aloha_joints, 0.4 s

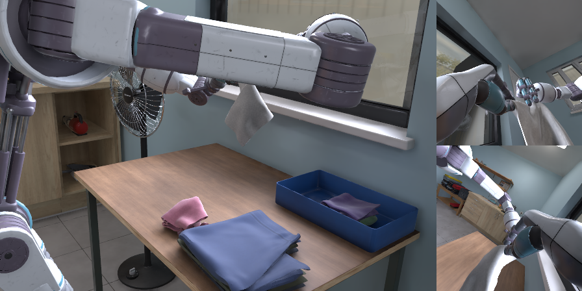R joints 92 42 -77 91 142 -66 -69, 636 -18 420, -19 45 -88, -23 85 48, 0, tips 20 49 154, 31 69 156, 5 65 156. L joints 90 51 -104 91 46 64 49, 680 79 414, 6 -99 -11, -19 10 -98, 0, tips 21 -46 155, 30 -64 155, 6 -61 154. Torso joints 538. Base. Camera -205 -988 619, 56 77 -31, 81 -59 2
[1.577, 0.888, -1.810, 1.588, 0.801, 1.116, 0.853, 0.00, 0.021, -0.046, 0.155, 0.030, -0.064, 0.155, 0.006, -0.061, 0.154, 1.611, 0.741, -1.344, 1.592, 2.481, -1.155, -1.196, 0.00, 0.020, 0.049, 0.154, 0.031, 0.069, 0.156, 0.005, 0.065, 0.156, 0.538, 0.000, 0.000, 0.000]

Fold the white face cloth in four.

[1.631, 0.956, -1.821, 1.679, 0.749, 1.029, 0.695, 0.00, 0.023, -0.063, 0.149, 0.029, -0.053, 0.152, 0.006, -0.058, 0.153, 1.590, 0.777, -1.371, 1.645, 2.479, -1.043, -1.168, 0.00, 0.022, 0.060, 0.151, 0.030, 0.061, 0.153, 0.006, 0.060, 0.154, 0.537, 0.000, 0.000, 0.000]
